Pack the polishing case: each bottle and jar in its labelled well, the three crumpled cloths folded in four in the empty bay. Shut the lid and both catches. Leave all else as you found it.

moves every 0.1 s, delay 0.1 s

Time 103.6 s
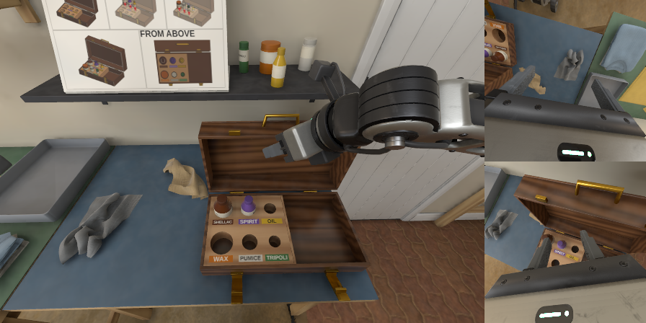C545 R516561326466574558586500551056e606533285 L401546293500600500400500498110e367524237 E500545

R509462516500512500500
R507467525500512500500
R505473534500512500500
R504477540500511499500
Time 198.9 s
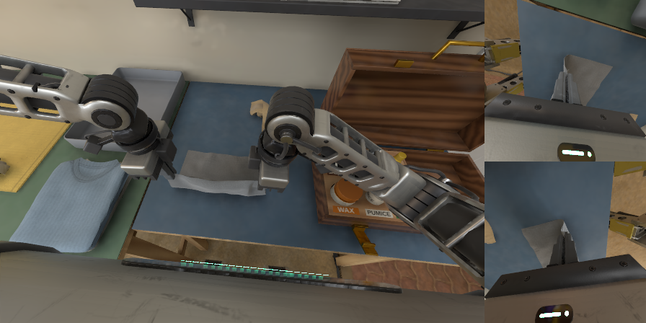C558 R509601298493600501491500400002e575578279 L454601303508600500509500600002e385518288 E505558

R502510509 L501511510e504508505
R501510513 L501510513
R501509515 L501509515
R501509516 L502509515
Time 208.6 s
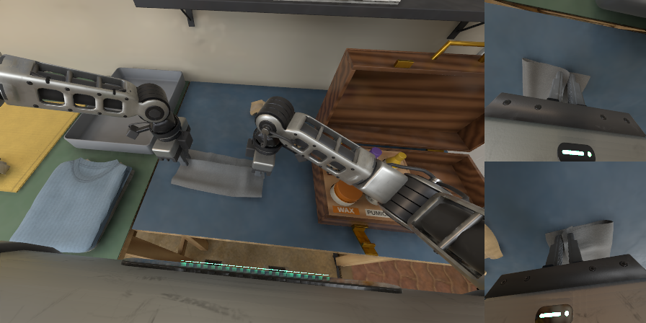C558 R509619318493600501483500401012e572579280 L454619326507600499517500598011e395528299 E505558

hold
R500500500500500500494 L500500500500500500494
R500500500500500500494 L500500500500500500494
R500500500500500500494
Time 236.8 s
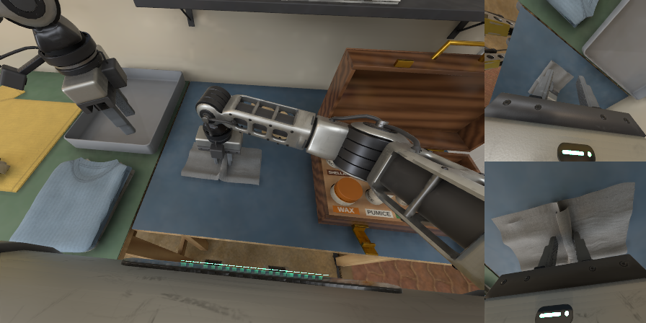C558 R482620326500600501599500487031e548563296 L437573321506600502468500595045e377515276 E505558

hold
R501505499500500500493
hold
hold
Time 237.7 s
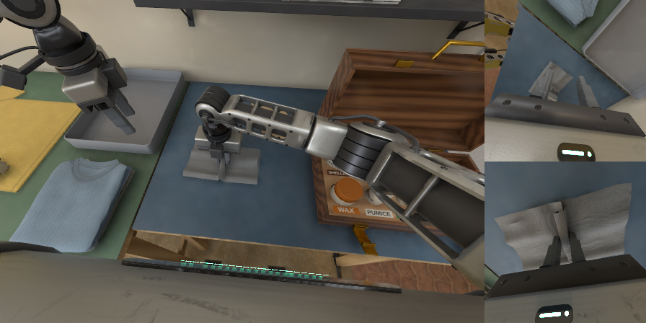C558 R482620326500600500599500487018e548563296 L437573321506600502468500595045e377515276 E505558

R502504499500500499493
hold
R501505500
hold
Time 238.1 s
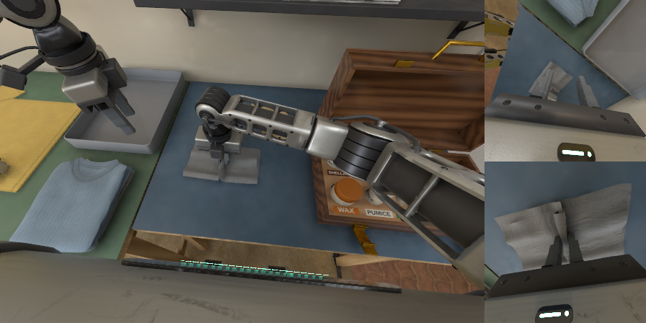C558 R482620326500600501599500487013e548563296 L437573321506600502468500595045e377515275 E505558

R502505500499500500493
R502504500499500500493
R502504499500500499495
R502505499500500499495
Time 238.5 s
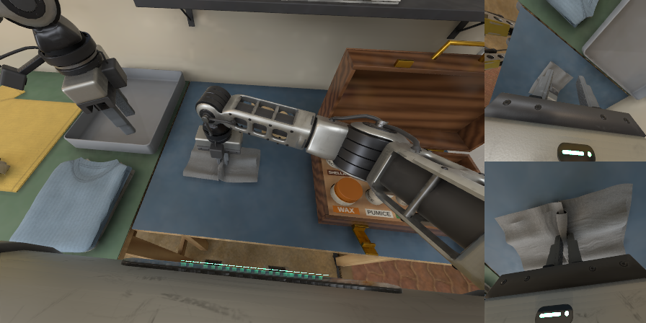C558 R482620326500600500599500487011e548563296 L437573321506600502468500595045e377515276 E505558

R502505500500500499495
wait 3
R502503499
R502500499
R503495500499501500500
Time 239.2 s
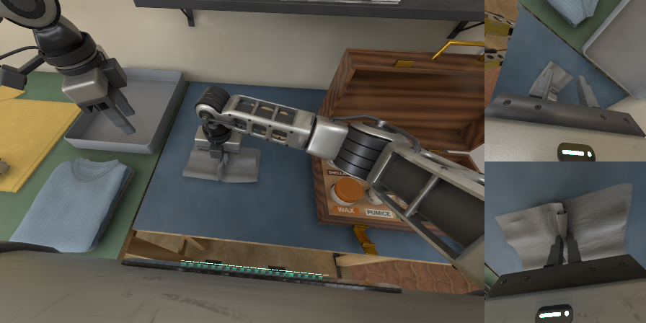C558 R482620326500600501599500487009e548563296 L437573321506600502468500595045e377515276 E505558

R502489500
R501484500499500500500
R500481500
R500480501
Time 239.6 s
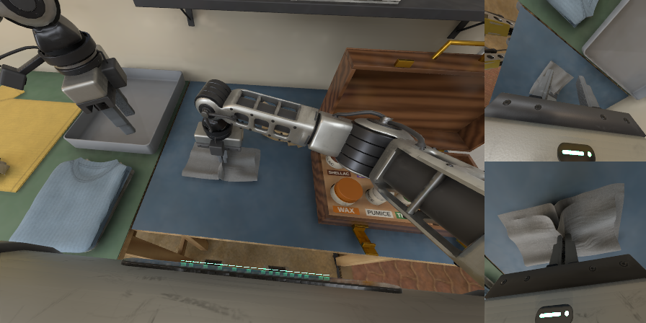C558 R483615325500600500599500487003e549561297 L437573321506600502468500595045e377514275 E505558

R501480500
R501480500
R500480500
R500480500
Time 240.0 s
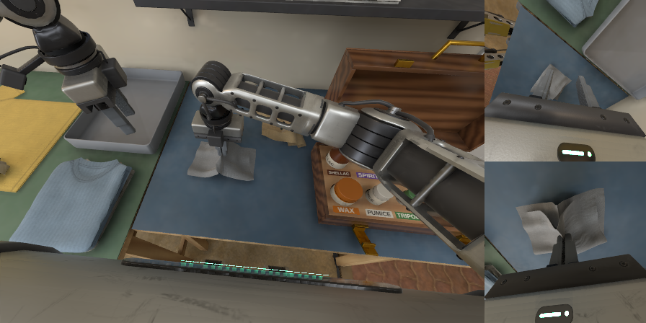C558 R483606326500600500599500487003e550557299 L437573321506600502468500595045e377514275 E505558

R501480500499500500500
R503480499
R505480498500499500500
R508480496500498500500e511484506
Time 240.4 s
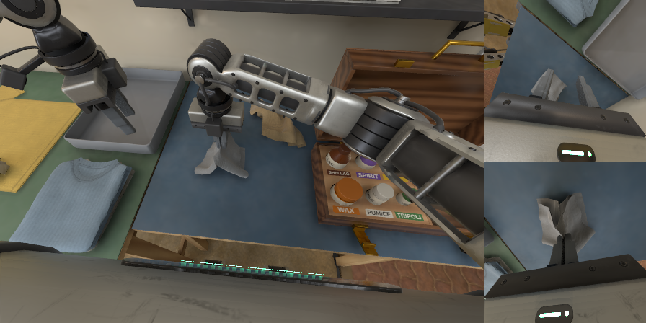C558 R484598325500600499599500487003e550554301 L437573321506600502468500595045e377515275 E505558

R511480493500497500500e516478508
R515480492500496500500e519477507
R516480491499496500500e519478505
R514482492499497500500e517480503
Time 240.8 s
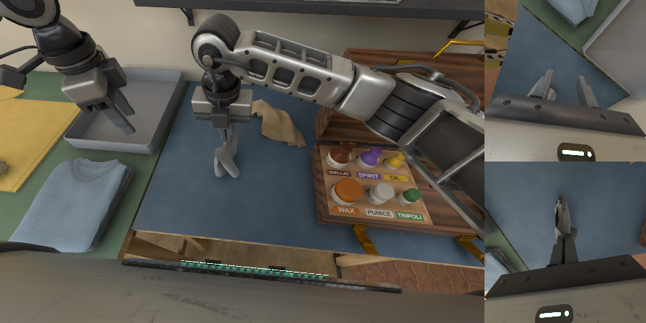C558 R488588323500600500600500491003e557545303 L437573321506600502468500595045e377514275 E505558

R512485493500497500500e515482502
R509490495e509484502
R506494497499499499500e506488501
hold
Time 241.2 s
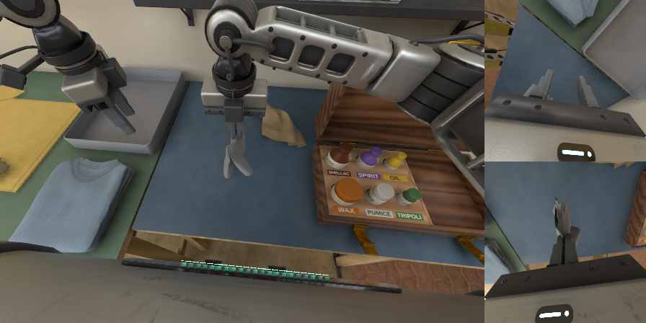C558 R494582320500600500600500495003e563537304 L437573321506600502468500595045e377514275 E505558

R501499500500499500500
R500500500
hold
hold
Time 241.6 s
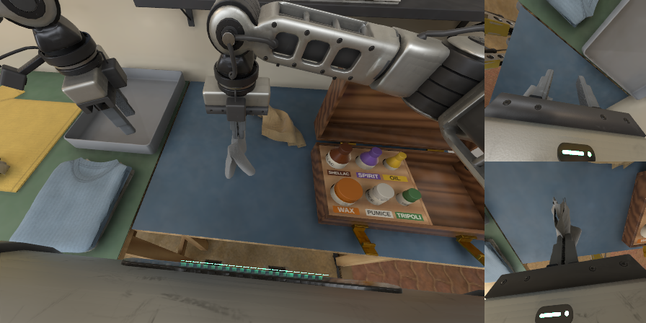C558 R494581320500600499600500496003e564536305 L437573321506600502468500595045e377515275 E505558

hold
hold
hold
hold
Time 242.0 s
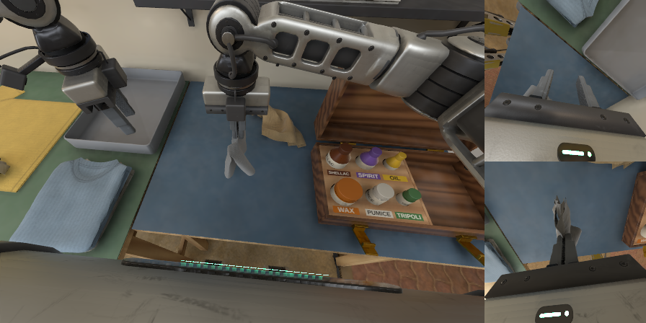C558 R494581320500600499600500497003e564536305 L437573321506600502468500595045e377515275 E505558

hold
hold
hold
hold
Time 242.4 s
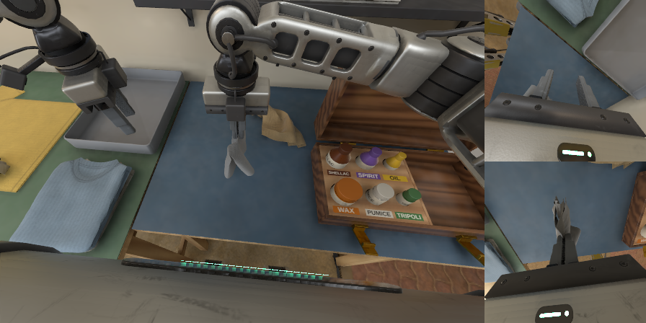C558 R494581320500600499600500497003e564536305 L437573321506600502468500595045e377515275 E505558

hold
hold
hold
R504498499500498500500
R508495499500496500500
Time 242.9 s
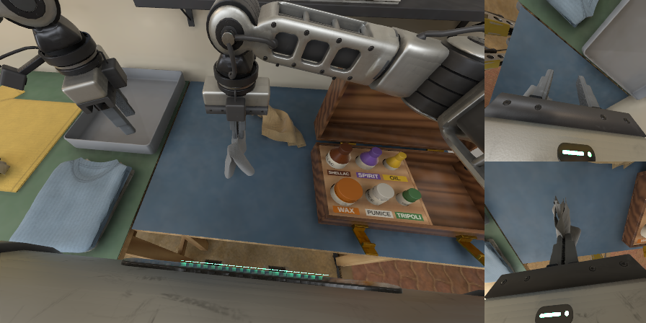C558 R494581320500600499600500497003e564536305 L437573321506600502468500595045e377515275 E505558

R515491498500492500500
R521488497500487500500
R527485496500484500500e525488495
R530483495500482500500e529481493
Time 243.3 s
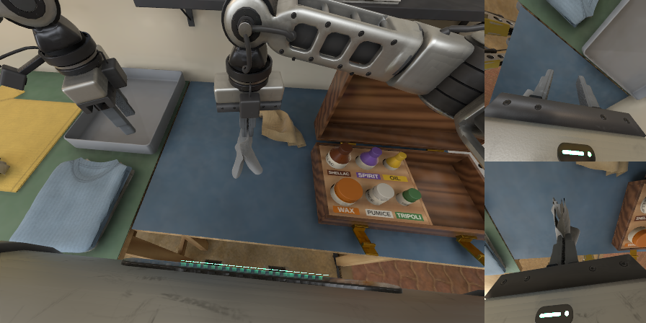C558 R501578319501600499600500509003e570534304 L437573321506600502468500595045e377515275 E505558

R531482495500482500500e530481491
R531481495500482500500
R531482495500482500500e529489488
R532482496500481500500e531483484
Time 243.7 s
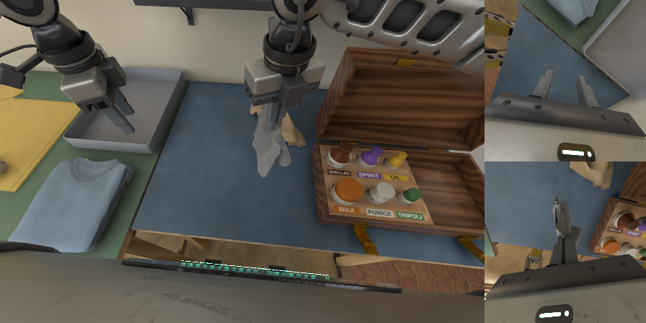C558 R514569317500600500593500536003e583526300 L437573321506600502468500595045e377514275 E505558

R533484496500482500500e528483483
R533487495500482500500
R535491496499482500500
R537494497499483500500
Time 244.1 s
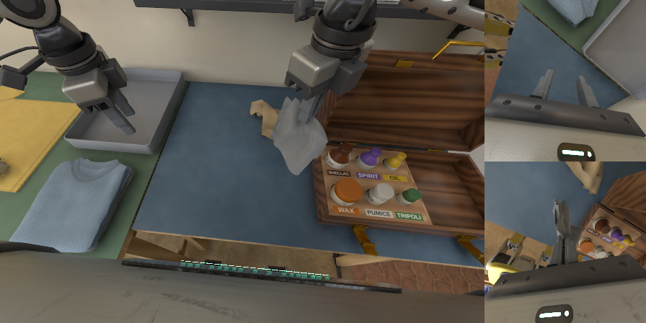C558 R528563315500600501580500560003e596521292 L437573321507600502468500595045e377515275 E505558

R538497497500483500500
R538499497500483500500
R539499498500484499500
R539499498500484499500
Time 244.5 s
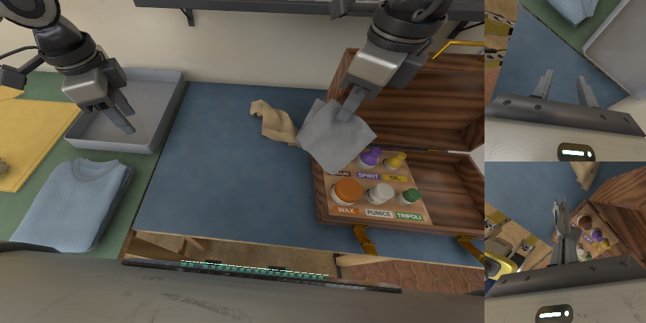C558 R545561314499600500562500579003e608523282 L437573321507600502468500595045e377515275 E505558

R539499497500483500500
R539499497500483500500
R538499497500484499500
R538500498501485499500
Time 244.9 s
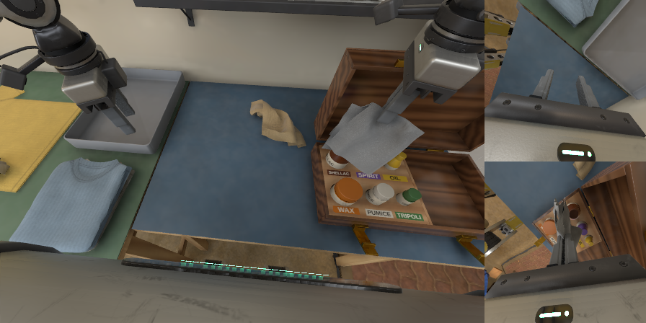C558 R562561312499600500540500591003e617524269 L437573321507600502468500595045e377515275 E505558

R538501499502487499500
R537502499503490499500
R535504499504493499500
R534505500505495499500
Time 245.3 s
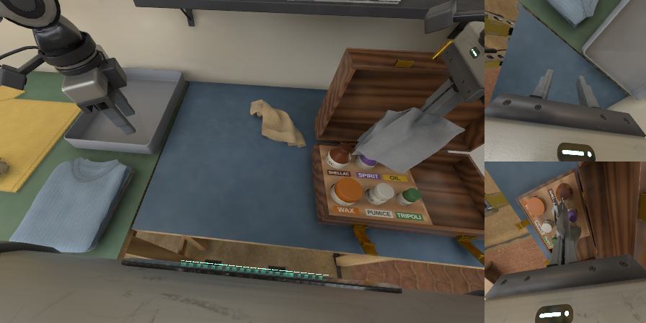C558 R579561312500600503522497597003e623525256 L437573321506600502468500595045e377515275 E505558

R534505500507497499500
R534506500507497499500
R534506500507497498500
R534506500507498498500
